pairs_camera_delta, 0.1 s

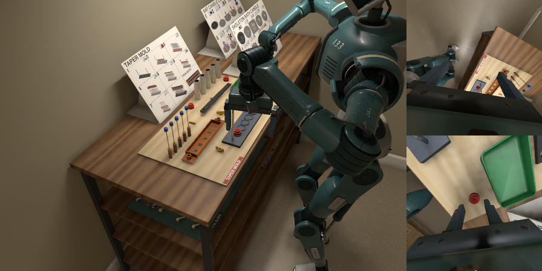R 285 -257 1541, 5 76 64, -72 -42 55, 44. L 130 -19 917, 5 76 65, -95 -15 26, 110. Base. Camera 1742, -5 -76 -65

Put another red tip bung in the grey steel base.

R: position x=+1 y=+10 z=+8 | L: position x=+0 y=+0 z=+0 | base forward=+0 left=+0 turn_left=+0.0
